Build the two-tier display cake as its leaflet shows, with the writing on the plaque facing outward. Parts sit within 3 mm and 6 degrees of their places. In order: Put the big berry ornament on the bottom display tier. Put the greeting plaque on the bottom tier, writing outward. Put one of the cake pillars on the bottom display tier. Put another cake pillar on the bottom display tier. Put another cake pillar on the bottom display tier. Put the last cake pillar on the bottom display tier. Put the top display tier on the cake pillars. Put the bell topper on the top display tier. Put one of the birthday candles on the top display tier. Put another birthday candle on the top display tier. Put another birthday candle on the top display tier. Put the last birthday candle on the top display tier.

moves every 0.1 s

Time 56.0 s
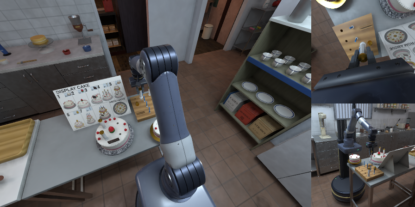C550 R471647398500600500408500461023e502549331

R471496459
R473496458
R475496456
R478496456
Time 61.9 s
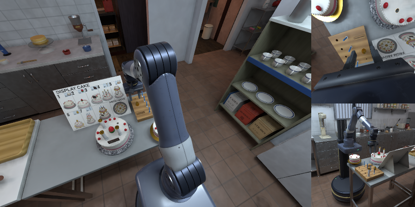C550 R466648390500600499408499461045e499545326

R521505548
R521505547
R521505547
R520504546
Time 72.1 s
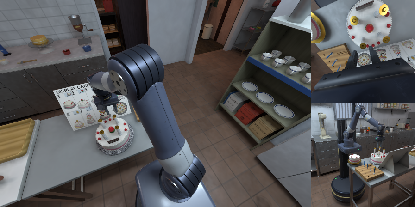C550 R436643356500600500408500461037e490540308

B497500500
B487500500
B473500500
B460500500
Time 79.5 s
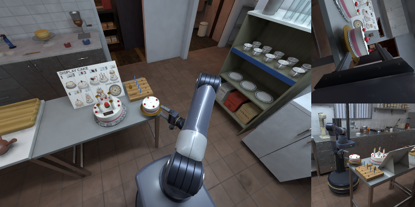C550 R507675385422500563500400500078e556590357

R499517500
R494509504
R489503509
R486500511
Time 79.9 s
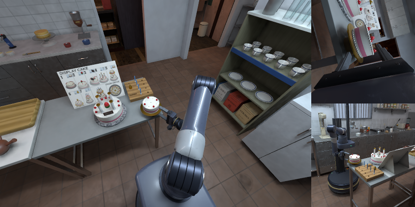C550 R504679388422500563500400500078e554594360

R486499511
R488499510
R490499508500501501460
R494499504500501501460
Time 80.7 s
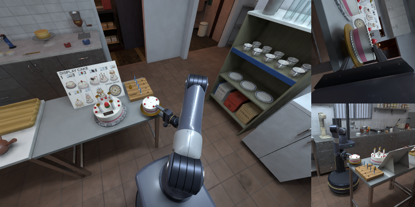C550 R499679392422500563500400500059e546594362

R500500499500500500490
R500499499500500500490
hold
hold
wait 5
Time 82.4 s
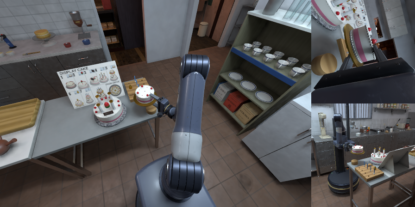C550 R487648391424501565499400501059e531563349

R451480494
R449484493501500501500
R448486493501501501500
R448486493
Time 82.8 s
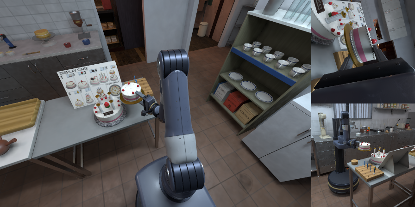C550 R465641388424501566499400500059e511556342

R449486493
R449486493500500501500
R450485494500501501500
R452486494
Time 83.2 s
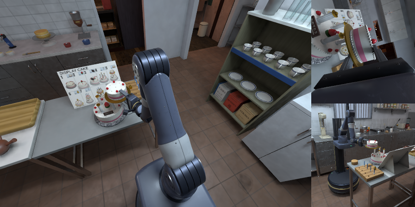C550 R442635385425501566500400501059e494552331

R454486493
R459489494501500500500
R465496496
R475505497501500501500
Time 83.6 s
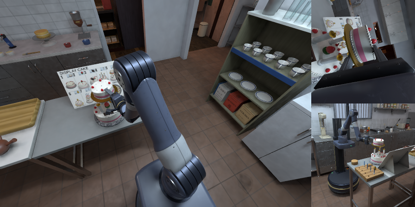C550 R423632383426501567499400501059e484551323

R486510498
R496511499
R501507500
R501503500
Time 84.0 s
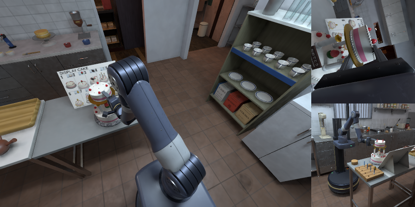C550 R419636382426501567500400500059e480555325

R501501499
hold
hold
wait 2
R502499500
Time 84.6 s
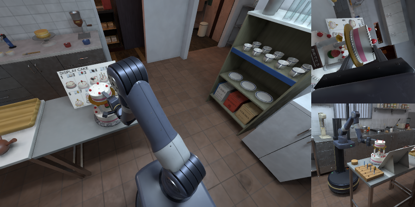C550 R419637382426501567500400500059e479555325

hold
R502498500
hold
hold
hold
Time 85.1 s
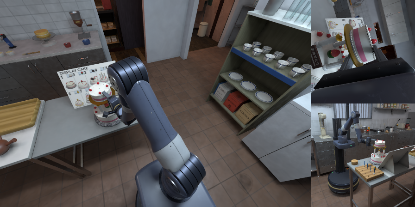C550 R419637383426501567500400500059e480555325

R501503500501502501500
R501508501501503501500
R500509501
R501507500
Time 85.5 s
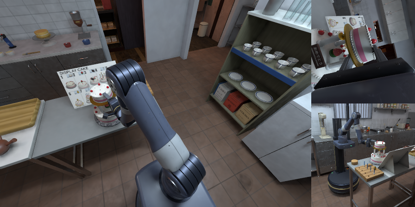C550 R419641383427500569500400500059e477558326

R501506500
R501506500
hold
hold
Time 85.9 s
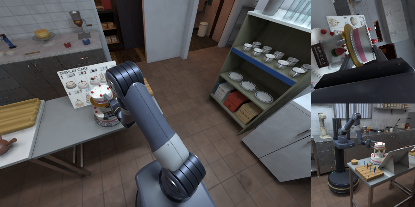C550 R419643383427500569500400500059e476561328

R501500499500500500519
hold
hold
hold
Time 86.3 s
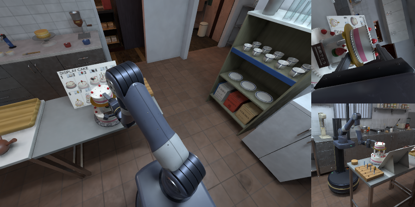C550 R419643383427500569500400500078e476561328

hold
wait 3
R512499490
R521499481
R522499479499500496500
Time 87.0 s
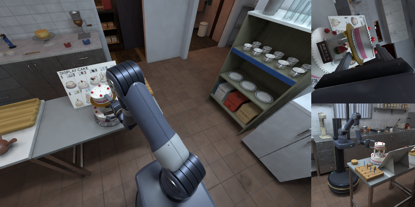C550 R423643379427500569500400500078e477559328

R517500484497500490500
R512500489497500487500
R508499493497500485500
R506497495497499484500
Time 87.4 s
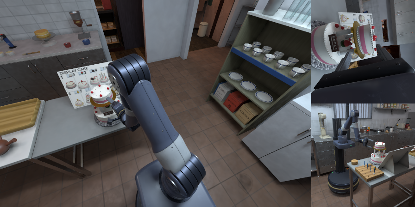C550 R429643374429516568481402504078e482551321

R505495496498498484500
R504494497498498484500
R503493498498498485500
R503491498499497484500
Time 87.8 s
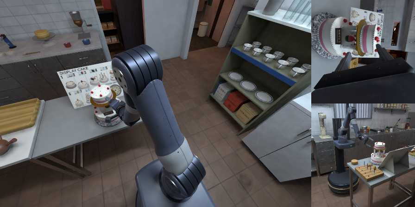C550 R430641373433535566458409505078e490541313

R502490498499496483500
R502489499498495482500
R502490499497495482500
R502491499497494482500
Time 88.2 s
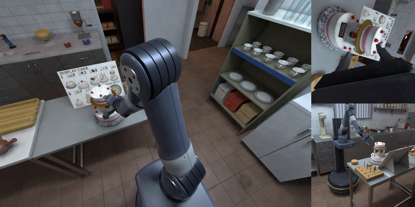C550 R431637372440553560435424503078e498535304

R501491499496493483500
R502491499496493483500
R502491499496493483500
R501492499495492484500
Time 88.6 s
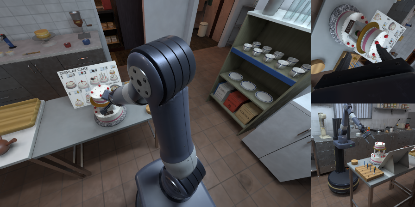C550 R431633372451570551418443498078e503532299

R501491499494492484500
R502491499494492485500
R501491499494491485500
R501492499493491485500
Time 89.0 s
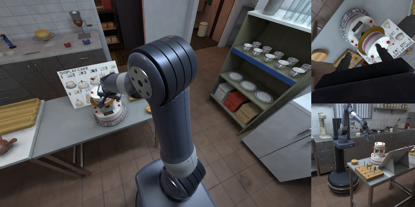C550 R431629372463585539407464491078e503532299

R502491499492491486500
R502490499492491487500
R502490499491490487500
R501489499491490487500
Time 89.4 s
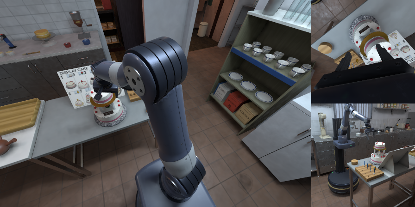C550 R432625371478595523404482480078e499534303

R501489499491490488500
R501488499491490489500
R502488499491491490500
R502490499492492491500
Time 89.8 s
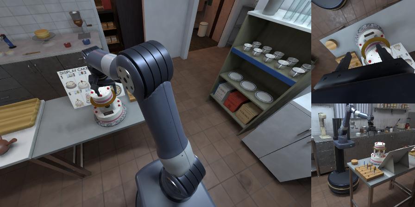C550 R432620371492599508406496467078e494538308

R501494499493494493500
R501501500495496496500
R501506500497498498500
R501505500499499499500
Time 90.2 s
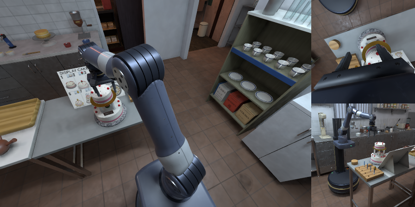C550 R432620371500600500408500461078e490541312

hold
hold
B501500500
B507500500
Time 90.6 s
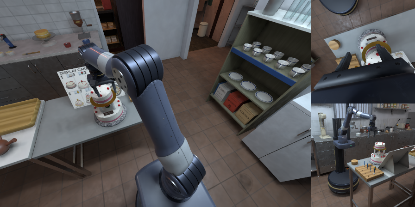C550 R432620371500600500408500460078e490541312

B520500500
B534500500
B545500500
B553500500
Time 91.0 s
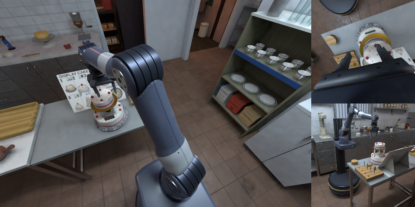C550 R432620371500600500408500460078e490541313

B558500500
B559500500
B556500499
B550500499
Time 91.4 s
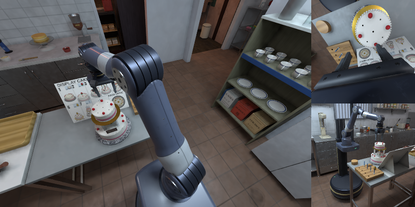C550 R432621371500600500408500460078e490541312

B539500500
B527501500
B514500500
hold
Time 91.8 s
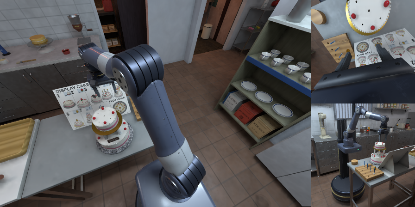C550 R432621371500600500408500460078e490541311

hold
hold
hold
R501500500
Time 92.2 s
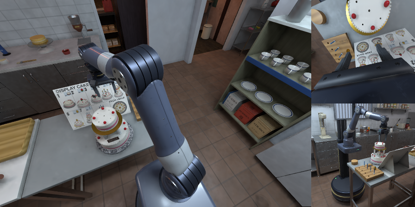C550 R432620371500600500408500460078e490541312

hold
hold
R507508507500500500468
R514517516
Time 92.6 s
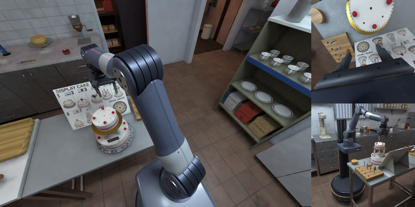C550 R433623373500600500408500460072e490542313

R520525524
R524529529
R526532531
R525531530
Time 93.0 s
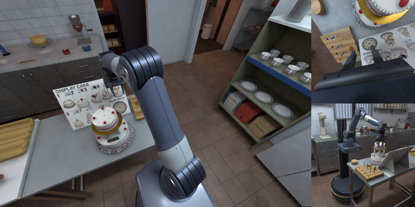C550 R443636386500600499408500460046e490546321

R525531529
R525531530
R525531530
R524530529
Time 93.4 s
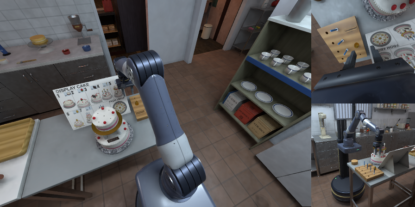C550 R453650400500600499408500460046e492554332

R522529526
R519527522
R514526516
R509523509
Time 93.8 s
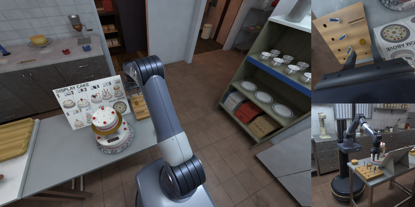C550 R460663408500600499408500460046e493562341

R504518504
R502512501
R501507500
R501503499
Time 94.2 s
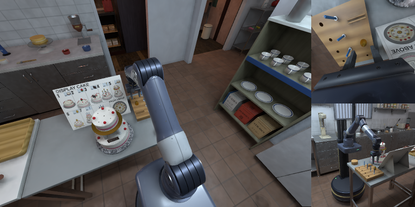C550 R461668409500600500408500460046e492565344

R501501499
hold
hold
hold
R499512500
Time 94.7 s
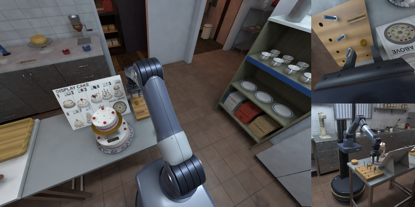C550 R461669409500600500408500460046e492565344

R499525501
R499531501
R500530500
R500526499
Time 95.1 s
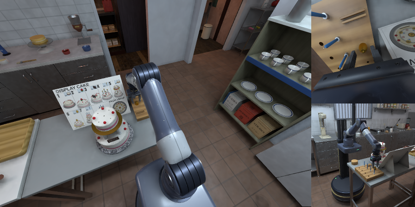C550 R460682409500600499408500460046e490573348

R500519499501500500460
R501511499500500500460
R501504500500500500460
hold
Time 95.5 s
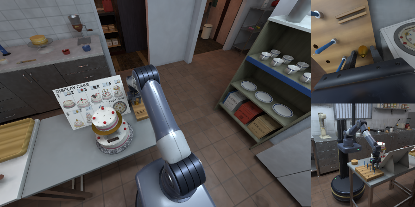C550 R460687410500600500408500460040e489576349

R501499499500500500460
R501499499500500500465
hold
hold
hold
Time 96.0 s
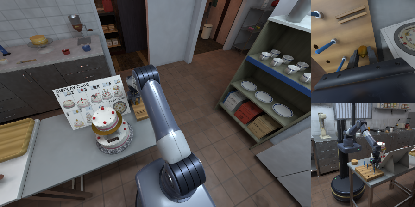C550 R460687410500600500408500460028e489576349

R500486499
R500472499
R500460499
R500454497
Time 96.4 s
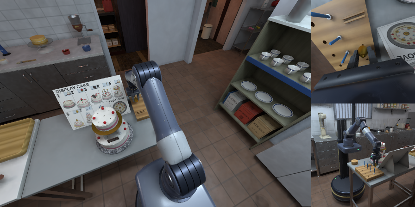C550 R460674409500600500408500460028e491570346

R498450493
R496452487
R492455480
R488459473
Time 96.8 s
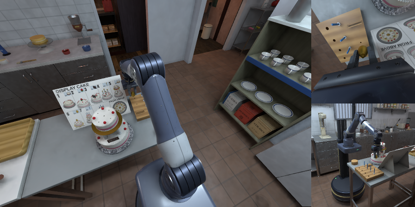C550 R457653403500600500408500460028e493558337

R485466467
R483471463
R482474460
R482476459
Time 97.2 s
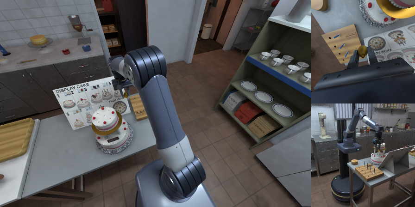C550 R449641387500600500408501460028e493547324

R481476459
R481476458
R482477459
R482477460
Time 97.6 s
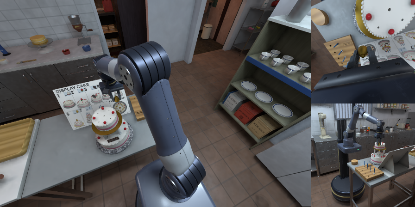C550 R441631368501600500408501460028e494540312

R482477460
R482478461
R484479463
R486483467
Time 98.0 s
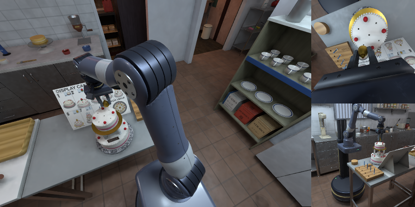C550 R433621352501600500408501460028e495535302

R488492473
R491502481
R496508489
R499509496500500501500
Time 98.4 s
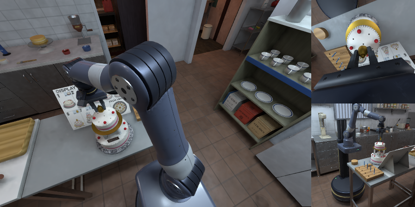C550 R430623345501600500408501460028e495534298

R501507499
R501504500
hold
R501500500
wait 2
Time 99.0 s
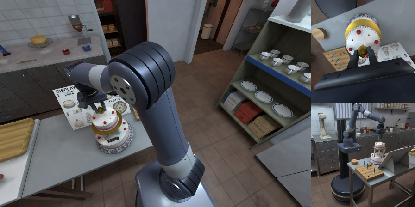C550 R430625345500600500408500460028e494535298

R501507500
R500514501
R500515501
R501513500
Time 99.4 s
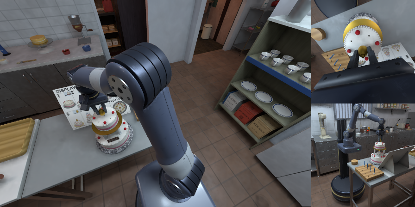C550 R430629345500600500408500460028e493536300

R502513500
R501513500
R501509500
hold
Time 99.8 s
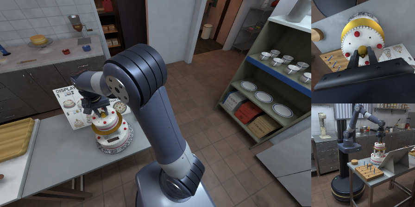C550 R430635345500600500408500460028e491537301

hold
R501500500500500500514
hold
hold
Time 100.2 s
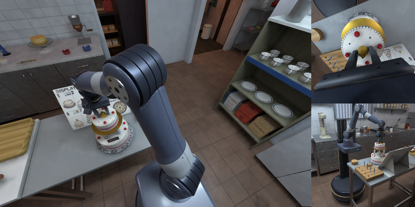C550 R430635345500600500408500460042e491537301

hold
hold
hold
R502486499
R502472500
